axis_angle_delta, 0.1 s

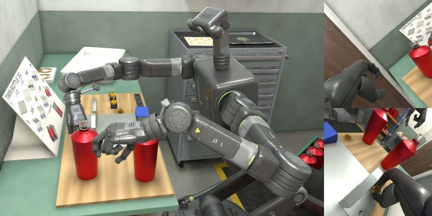R 600 11 52, 0 0 -100, -23 97 0, 18, tips 13 32 123, 20 65 125, 5 65 125, -10 40 59, -21 40 53. L 512 397 238, 42 -8 -91, -89 15 -42, 40, tips 15 -19 124, 24 -75 126, 7 -74 125, -10 -40 66, -21 -39 59. Base. Camera 535 1123 762, -19 -87 -46, -98 19 5

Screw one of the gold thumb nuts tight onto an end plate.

right position: 0.2 0.0 0.1; rotation: 0.00 -0.03 -1.00 17.5; gripper: 0.3; thumb: 1.1 4.9 -3.1; index: 0.0 -2.8 -1.2; middle: 0.0 -2.7 -1.4; ring: 0.0 0.0 -0.1; little: 0.0 0.1 -0.1
left position: 0.1 0.0 -0.1; rotation: -0.32 0.94 0.07 0.1; thumb: 0.0 0.0 0.0; index: 0.0 0.0 -0.1; middle: 0.0 0.0 0.0; ring: 0.0 0.0 -0.1; little: 0.1 0.0 0.0
base: 0.0 0.0 0.0
